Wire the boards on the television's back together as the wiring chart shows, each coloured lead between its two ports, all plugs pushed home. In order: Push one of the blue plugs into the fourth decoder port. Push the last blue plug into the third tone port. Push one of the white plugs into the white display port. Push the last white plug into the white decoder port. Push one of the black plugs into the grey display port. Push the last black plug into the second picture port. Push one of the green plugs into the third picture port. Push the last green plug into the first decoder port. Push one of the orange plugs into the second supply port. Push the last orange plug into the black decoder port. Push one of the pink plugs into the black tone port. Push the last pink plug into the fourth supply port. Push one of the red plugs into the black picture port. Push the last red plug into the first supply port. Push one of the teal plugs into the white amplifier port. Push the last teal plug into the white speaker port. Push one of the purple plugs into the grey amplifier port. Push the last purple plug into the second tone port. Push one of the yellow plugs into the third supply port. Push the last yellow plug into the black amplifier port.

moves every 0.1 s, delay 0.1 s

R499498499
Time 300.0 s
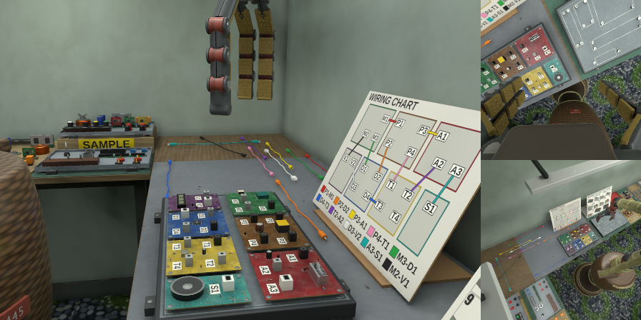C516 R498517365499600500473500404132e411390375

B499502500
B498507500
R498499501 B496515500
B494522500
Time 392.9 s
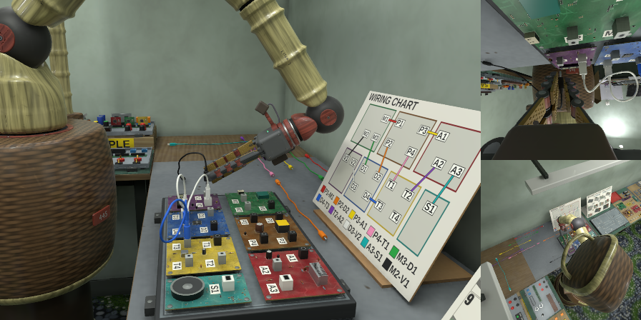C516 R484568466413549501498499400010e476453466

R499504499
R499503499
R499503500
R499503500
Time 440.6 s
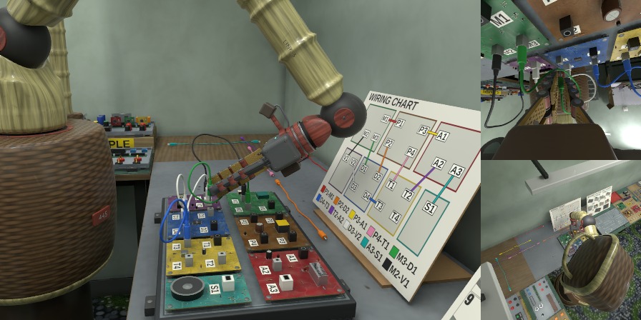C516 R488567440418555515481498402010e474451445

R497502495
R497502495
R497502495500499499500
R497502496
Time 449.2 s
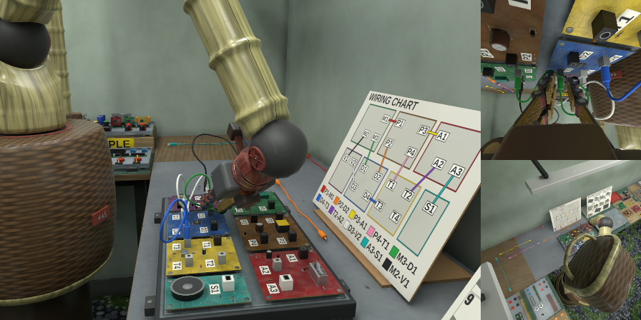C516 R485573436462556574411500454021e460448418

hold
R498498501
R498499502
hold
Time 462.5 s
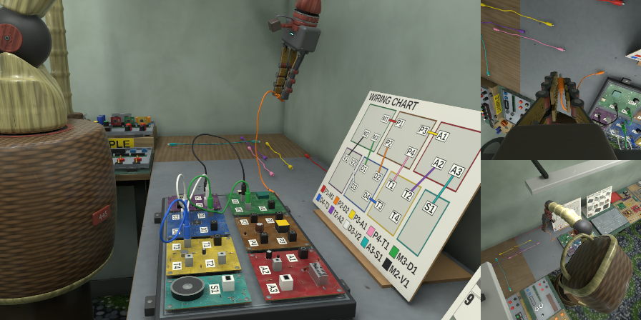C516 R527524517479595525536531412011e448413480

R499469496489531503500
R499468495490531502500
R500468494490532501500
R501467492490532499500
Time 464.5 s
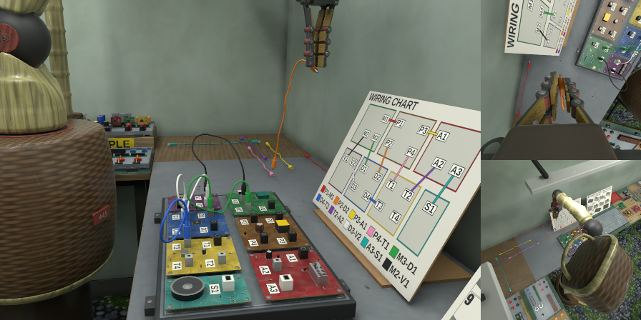C516 R541505484500600499414500450011e439405473

hold
hold
hold
hold
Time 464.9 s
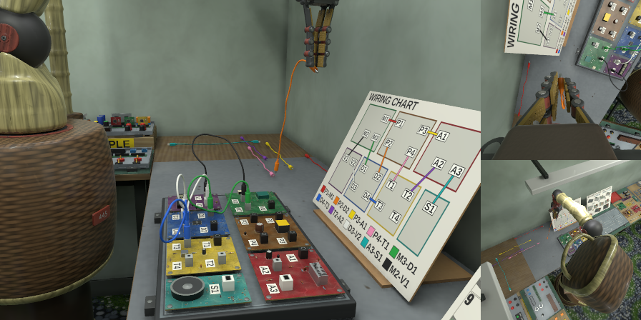C516 R541505484500600499414500450011e440405473

hold
hold
hold
hold
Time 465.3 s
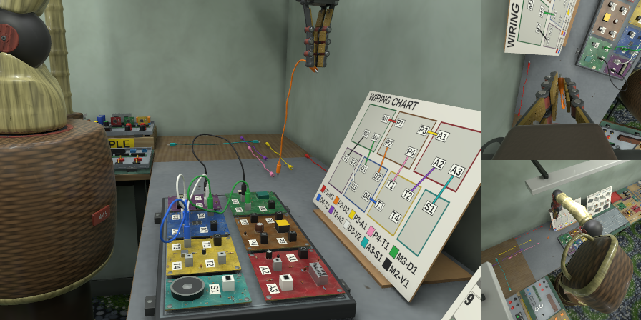C516 R541505484500600499414500450011e440405473

hold
hold
hold
hold
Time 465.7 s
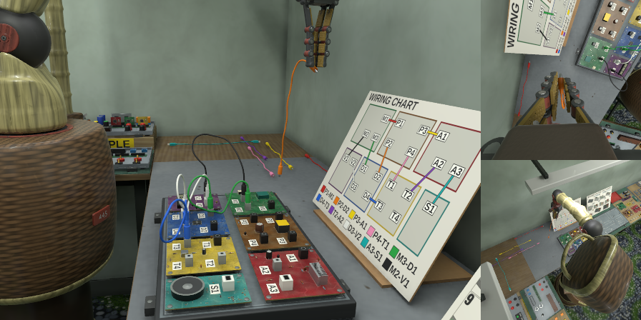C516 R541505484500600499414500450011e440405473

hold
hold
hold
hold
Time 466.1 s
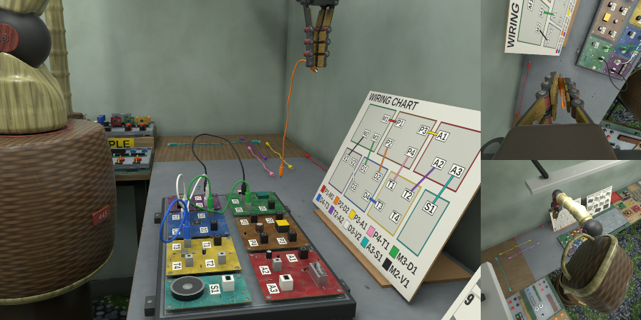C516 R541505484500600499414500450011e440405473

hold
hold
hold
hold
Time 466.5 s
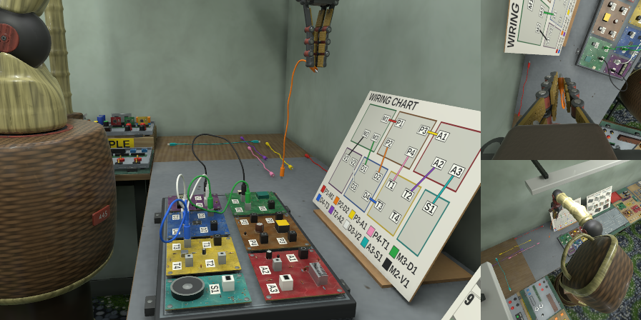C516 R541505484500600499414500450011e440405473

hold
hold
hold
hold
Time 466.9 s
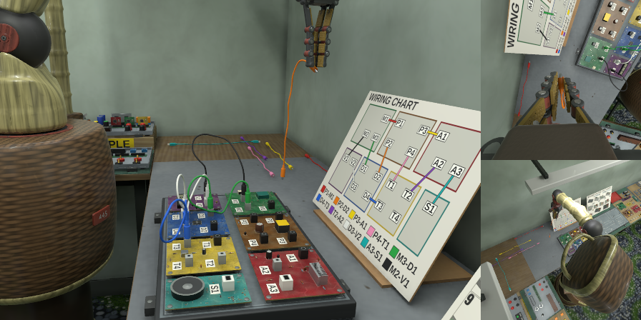C516 R541505484500600499414500450011e440405473

hold
hold
hold
hold
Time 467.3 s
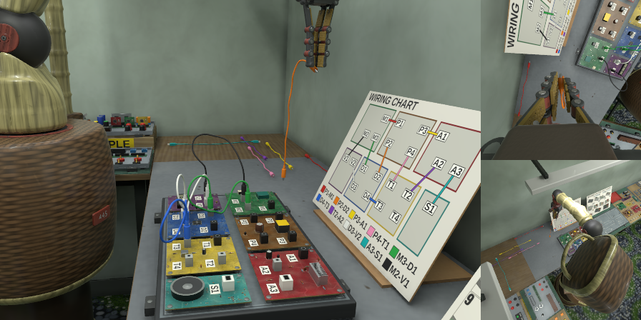C516 R541505484500600499414500450011e440405473

hold
hold
R505504502
R512510504
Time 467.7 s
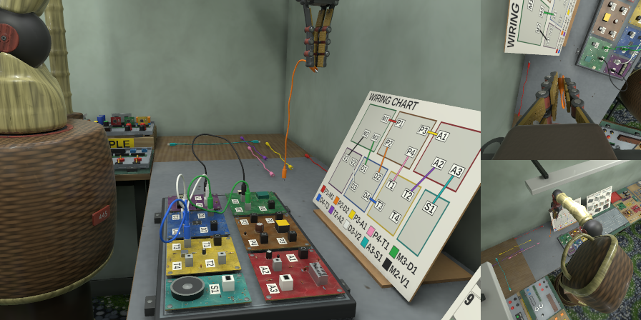C516 R541505484500600499414500450011e440405473

R516516503
R514518497
R502517485
R490515474501500499500
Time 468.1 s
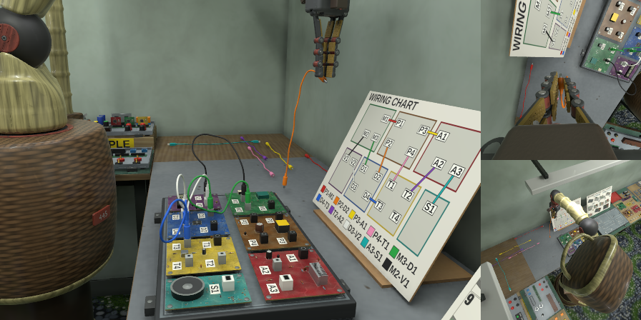C516 R547511485499600499414499450011e447410474

R481516466501500500500
R477522462502500503500
R475528462505500511500
R474532463509500519500
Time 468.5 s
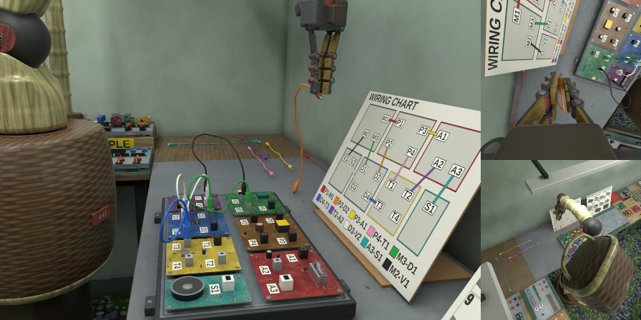C516 R541520471498600501414499450011e445409468

R475533464514500522500
R475531465518500522500
R474529466522501520500
R473528468525502517500
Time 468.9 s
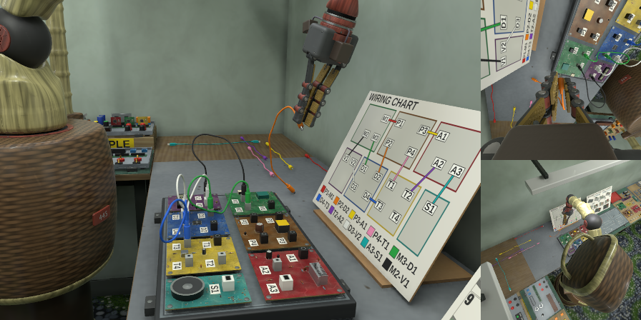C516 R530534456469593521416483448011e458421455

R472528468526503513500
R473528468527504509500
R472529468528506506500
R472531468526506504500
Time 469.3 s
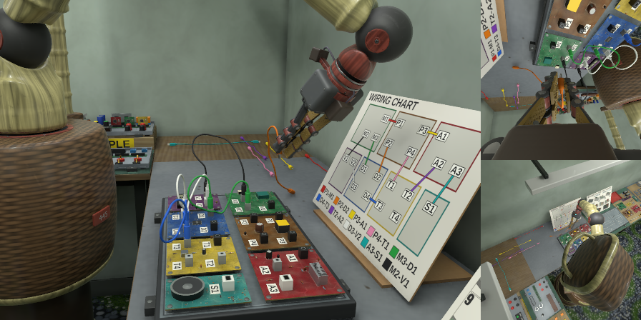C516 R519547442454570554417487445011e468440435

R475533473519505501500
R481533481512504500500
R487528490506502500500
R493521495501500500500
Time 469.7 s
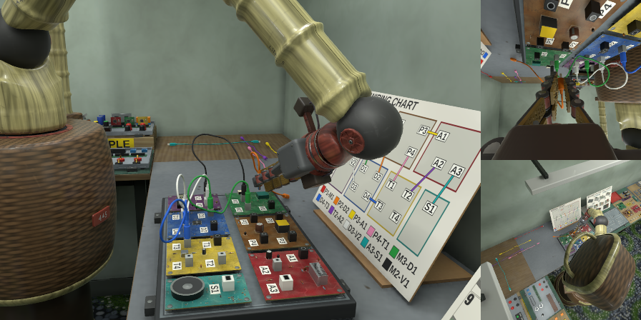C516 R509562430457548576413501451011e469459417

R497511499
hold
hold
hold
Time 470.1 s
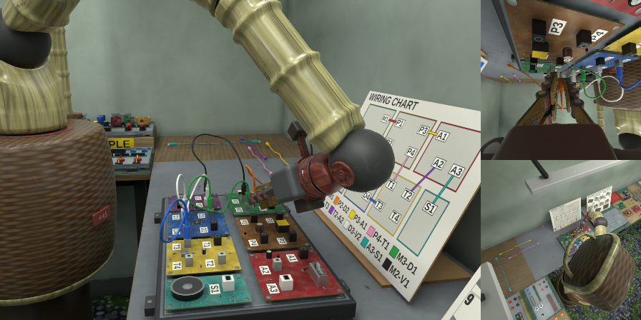C516 R508568429457547577413501451011e470464415

hold
hold
hold
R500499502
